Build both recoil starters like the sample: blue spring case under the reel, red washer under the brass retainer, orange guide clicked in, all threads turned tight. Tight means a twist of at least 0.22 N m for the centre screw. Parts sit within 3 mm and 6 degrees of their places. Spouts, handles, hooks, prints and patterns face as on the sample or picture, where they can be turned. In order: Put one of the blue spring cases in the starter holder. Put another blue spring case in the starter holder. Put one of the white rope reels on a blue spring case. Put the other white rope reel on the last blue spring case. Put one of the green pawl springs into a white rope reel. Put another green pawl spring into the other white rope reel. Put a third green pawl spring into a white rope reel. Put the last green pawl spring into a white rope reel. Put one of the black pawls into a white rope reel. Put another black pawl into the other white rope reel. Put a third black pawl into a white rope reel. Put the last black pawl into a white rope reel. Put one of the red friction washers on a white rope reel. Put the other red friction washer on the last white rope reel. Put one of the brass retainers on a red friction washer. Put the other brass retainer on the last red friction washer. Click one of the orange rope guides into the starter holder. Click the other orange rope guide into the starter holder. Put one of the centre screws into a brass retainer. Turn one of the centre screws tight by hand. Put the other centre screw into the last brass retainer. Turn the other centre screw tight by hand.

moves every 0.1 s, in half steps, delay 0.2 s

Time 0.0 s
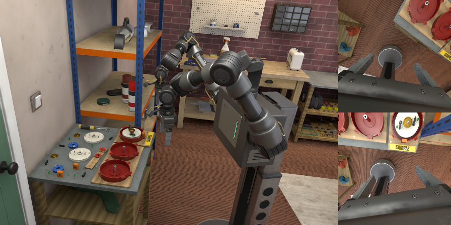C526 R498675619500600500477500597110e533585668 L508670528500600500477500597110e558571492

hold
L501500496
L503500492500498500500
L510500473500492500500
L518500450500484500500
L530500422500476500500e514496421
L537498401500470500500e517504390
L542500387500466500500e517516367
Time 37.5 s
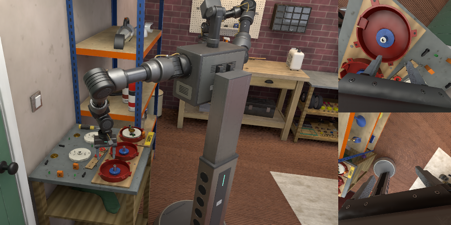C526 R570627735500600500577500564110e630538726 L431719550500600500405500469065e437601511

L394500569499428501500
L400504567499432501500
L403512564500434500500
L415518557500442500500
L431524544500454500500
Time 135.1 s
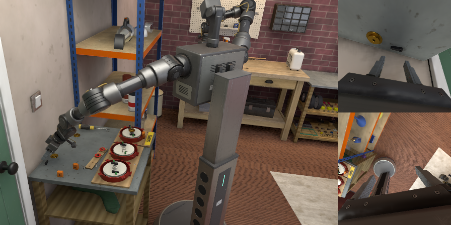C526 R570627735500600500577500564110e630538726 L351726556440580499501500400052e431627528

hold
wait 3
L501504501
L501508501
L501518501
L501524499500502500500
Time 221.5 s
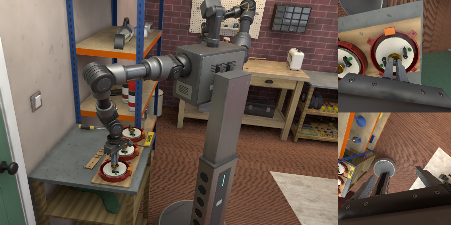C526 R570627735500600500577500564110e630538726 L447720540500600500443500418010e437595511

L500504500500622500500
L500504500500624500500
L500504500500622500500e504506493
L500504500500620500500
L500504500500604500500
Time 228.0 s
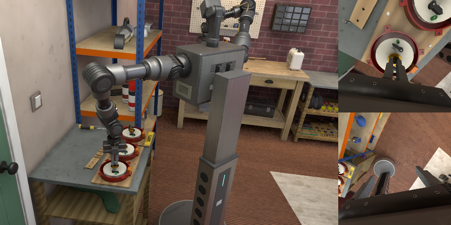C526 R570627735500600500577500564110e630538726 L447720540500600501599500514010e437595511

L500500497499620501500
L500500497500620500500
L499500499500618500500
L499500499499618501500
L499500499499618501500
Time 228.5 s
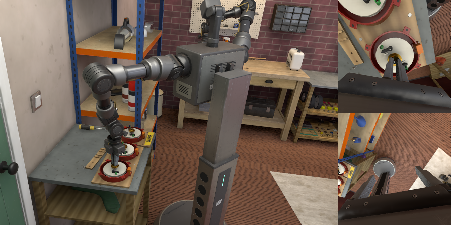C526 R570627735500600500577500564110e630537727 L447720540500600501567501426010e438595510

L499500499499618501500
L499500499500620500500
L499500499500618500500
L499500499500618500500
L499500499499618501500
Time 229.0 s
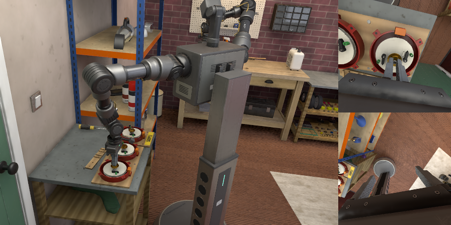C526 R570627735500600500577500564110e629537727 L447721540500600500476500403010e437595511

L499500499500618500500
L499500499500618500500
L500500500500618500500
L500500500500620500500
L500500500500620500500
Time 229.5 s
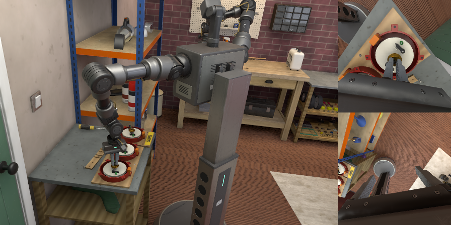C526 R570627735500600500577500564110e630537727 L447721540500600500406500465010e437595511

L500500500500618500500
L500500500500610500500
L500500500500592500500
L500500500500566500500
L500500500500534500500
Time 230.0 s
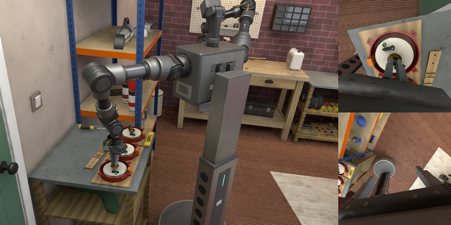C526 R570627735500600500577500564110e630537727 L447721540500600500417500555010e437595511

hold
hold
hold
L500500500500500500507
hold
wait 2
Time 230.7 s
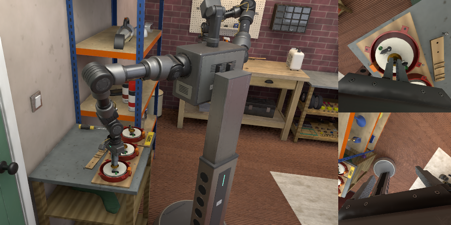C526 R570627735500600500577500564110e630537727 L447721540500600500431500572010e437595512

L500500500500484500500e506502492
L500500500500460500500
L500500500500430500500
L501500499500404500500
L500500500500388500500
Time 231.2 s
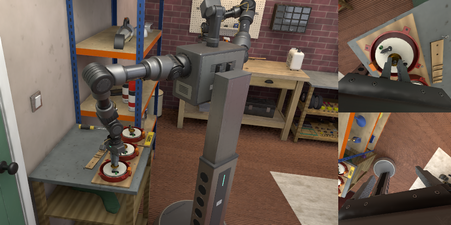C526 R570627735500600500577500564110e629537727 L447721540500600500424500565017e437595511

L500498500500382500500
L500498500500382500500
L500500500500382500500
L501500501500382500500
L501500501500380500500
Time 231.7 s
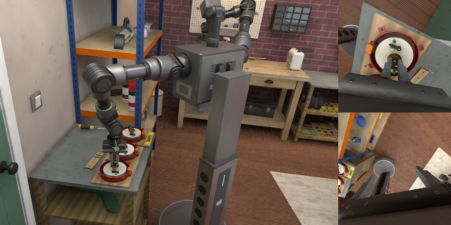C526 R570627735500600500577500564110e630537727 L447721540500600500401500483017e437595511

L501500499500382500500
L501500499500382500500
L500500500500382500500
L499500501499380501500
L500500500499380501500
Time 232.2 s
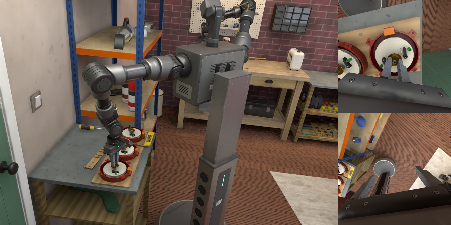C526 R570627735500600500577500564110e630537727 L447721540500600500459500409017e437595511

L500500500500382500500
L500500500500382500500
L500500500500380500500
L500500500500380500500
L500500500500380500500e506502492
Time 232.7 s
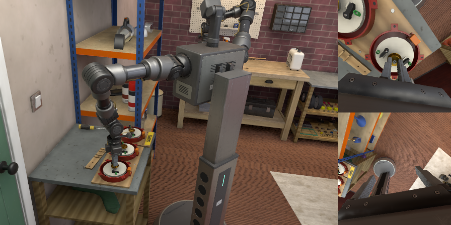C526 R570627735500600500577500564110e630537727 L447721540500600500552500415017e437595511

L500498500500382500500
L500498500501382501500
L501500499500380500500
L501500501500382500500
L500500503500382500500
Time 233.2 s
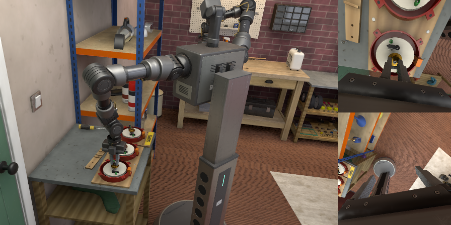C526 R570627735500600500577500564110e630538726 L447720540500600500600500496017e438595510

L500500500500380500500
L500500500500382500500
L501500499500382500500
L501500499500390500500
L500500500500406500500
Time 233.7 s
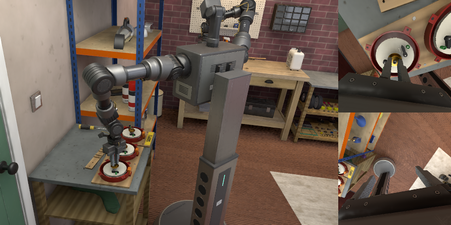C526 R570627735500600500577500564110e630538726 L447721540500600500559500580017e438595510

L500500500500436500500
L500500500500468500500
hold
L500500500501498501500
L500500500501500501491
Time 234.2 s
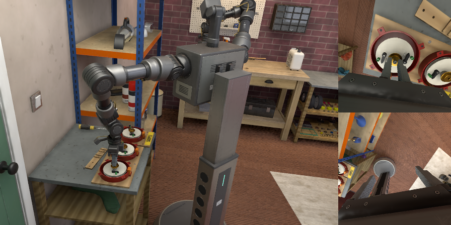C526 R570627735500600500577500564110e630538726 L447721540500600499498501600017e438595510

L500500500500500500500
hold
hold
L500498500500514500500
L500498500500540500497
